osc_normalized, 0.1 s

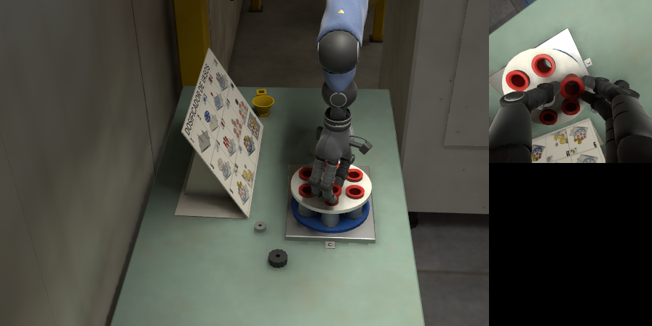R 613 -60 952, 1 1 -100, 45 89 2, 34, tips 0 -28 175, 15 28 178, -15 29 177. Base. Camera 567 1258 2009, 15 -79 -60, -99 -17 -3

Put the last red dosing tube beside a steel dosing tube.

[-0.002, 0.004, -0.018, 0.000, 0.000, 0.000, 0.74, 0.000, 0.000, 0.000, 0.000, 0.000, 0.000, 0.000, 0.000, 0.000, 0.000, 0.000, 0.000]
